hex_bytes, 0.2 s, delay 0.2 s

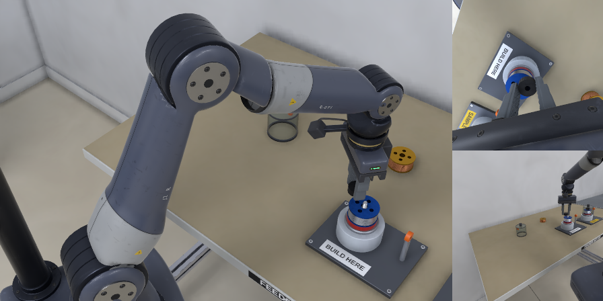R 215 759 687, 0 100 1, -14 -1 99, 28. Base. Camera 891, -3 69 72, 100 4 0

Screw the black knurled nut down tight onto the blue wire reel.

7FD7F07FD800800800FFF800800800
